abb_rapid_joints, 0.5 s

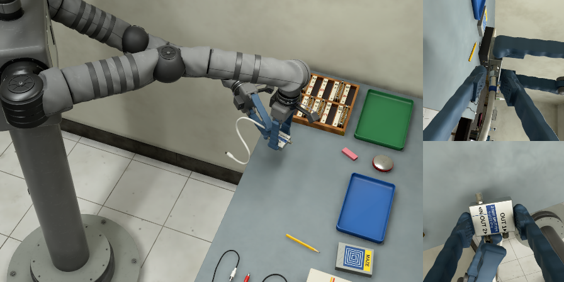R joints 90 -17 103 34 48 102 -3, 718 -220 926, -3 3 -100, -72 -70 0, 54. L joints 52 -3 -44 40 131 -55 -168, 696 -183 918, 24 -96 -13, 0 -14 99, 21. Camera 243 -1366 2241, 15 66 -74, 98 -21 2
T_ROB_R: MoveAbsJ [90.2,-17.1,102.9,34.3,48.4,102.5,-2.8], vmax, fine, tool0;
T_ROB_R: g_MoveTo 53.5;
T_ROB_L: MoveAbsJ [52.1,-2.8,-44.1,39.7,131.5,-54.8,-168.2], vmax, fine, tool0;
T_ROB_L: g_MoveTo 20.6;

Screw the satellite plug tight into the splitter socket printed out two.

T_ROB_R: MoveAbsJ [90.2,-17.1,102.9,34.3,48.4,102.6,-2.9], vmax, fine, tool0;
T_ROB_R: g_MoveTo 43.7;
T_ROB_L: MoveAbsJ [51.0,-4.9,-38.7,36.9,131.1,-57.9,-167.3], vmax, fine, tool0;
T_ROB_L: g_MoveTo 6.6;
